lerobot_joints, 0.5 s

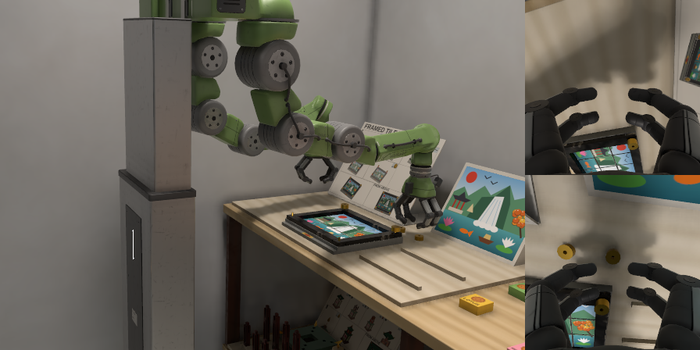R joints -6 21 46 27 142 114 -130, 614 -139 56, 0 0 -100, 14 -99 0, 38, tips 19 -27 131, 18 27 131, -18 27 130, -18 -27 130. L joints 10 4 47 60 123 144 -83, 536 280 95, 0 0 -100, 97 -26 0, 38, tips 19 27 131, 18 -27 131, -18 -26 130, -18 27 130. Torso joints 712. Base. Camera -560 -1414 581, 45 86 -22, 89 -46 3
{"right_j1.pos": -6.2, "right_j2.pos": 20.7, "right_j3.pos": 45.7, "right_j4.pos": 27.1, "right_j5.pos": 142.3, "right_j6.pos": 114.4, "right_j7.pos": -129.6, "right_grip.pos": 30, "right_thumb_x.pos": 18.9, "right_thumb_y.pos": -26.9, "right_thumb_z.pos": 130.5, "right_index_x.pos": 18.4, "right_index_y.pos": 27.3, "right_index_z.pos": 130.6, "right_middle_x.pos": -18.4, "right_middle_y.pos": 26.7, "right_middle_z.pos": 130.1, "right_ring_x.pos": -18.4, "right_ring_y.pos": -26.5, "right_ring_z.pos": 130.2, "left_j1.pos": 10.4, "left_j2.pos": 3.6, "left_j3.pos": 47.1, "left_j4.pos": 60.4, "left_j5.pos": 122.9, "left_j6.pos": 144.3, "left_j7.pos": -82.5, "left_grip.pos": 30, "left_thumb_x.pos": 18.9, "left_thumb_y.pos": 26.8, "left_thumb_z.pos": 130.5, "left_index_x.pos": 18.4, "left_index_y.pos": -27.3, "left_index_z.pos": 130.6, "left_middle_x.pos": -18.4, "left_middle_y.pos": -26.1, "left_middle_z.pos": 130.1, "left_ring_x.pos": -18.4, "left_ring_y.pos": 26.6, "left_ring_z.pos": 130.1, "t1.pos": 711.7, "forward.pos": 0.0, "left.pos": 0.0, "turn_left.pos": 0.0}

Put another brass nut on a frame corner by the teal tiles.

{"right_j1.pos": -6.3, "right_j2.pos": 22.5, "right_j3.pos": 39.1, "right_j4.pos": 27.4, "right_j5.pos": 145.6, "right_j6.pos": 107.4, "right_j7.pos": -125.9, "right_grip.pos": 30, "right_thumb_x.pos": 18.9, "right_thumb_y.pos": -26.8, "right_thumb_z.pos": 130.5, "right_index_x.pos": 18.4, "right_index_y.pos": 27.5, "right_index_z.pos": 130.4, "right_middle_x.pos": -18.4, "right_middle_y.pos": 27.0, "right_middle_z.pos": 130.3, "right_ring_x.pos": -18.4, "right_ring_y.pos": -26.8, "right_ring_z.pos": 130.3, "left_j1.pos": 10.4, "left_j2.pos": 3.6, "left_j3.pos": 47.1, "left_j4.pos": 60.3, "left_j5.pos": 122.9, "left_j6.pos": 144.3, "left_j7.pos": -82.5, "left_grip.pos": 30, "left_thumb_x.pos": 18.9, "left_thumb_y.pos": 26.7, "left_thumb_z.pos": 130.5, "left_index_x.pos": 18.4, "left_index_y.pos": -27.1, "left_index_z.pos": 130.6, "left_middle_x.pos": -18.4, "left_middle_y.pos": -26.2, "left_middle_z.pos": 130.0, "left_ring_x.pos": -18.4, "left_ring_y.pos": 26.8, "left_ring_z.pos": 130.2, "t1.pos": 711.7, "forward.pos": 0.0, "left.pos": -0.1, "turn_left.pos": 0.0}
